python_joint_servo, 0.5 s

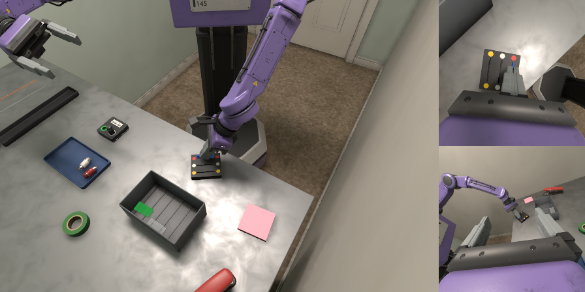R joints 147 97 42 97 0 -82 143, 489 -367 1103, 37 90 -23, 87 -42 -25, 94. L joints 110 -7 27 67 16 -42 115, 574 -54 818, 2 -46 -89, -100 -5 1, 1. Torso joints 711. Camera 1022 9 1443, -61 -3 -80, 0 100 -4
right.servo_j([2.558, 1.690, 0.734, 1.686, 0.008, -1.425, 2.501])
right.gripper.move(0.094)
left.servo_j([1.928, -0.125, 0.477, 1.172, 0.277, -0.738, 2.013])
left.gripper.move(0.001)
torso.move(0.711)

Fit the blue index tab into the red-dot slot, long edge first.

right.servo_j([2.558, 1.691, 0.735, 1.687, 0.007, -1.425, 2.501])
left.servo_j([1.945, -0.122, 0.477, 1.185, 0.279, -0.744, 2.018])
left.gripper.move(0.029)
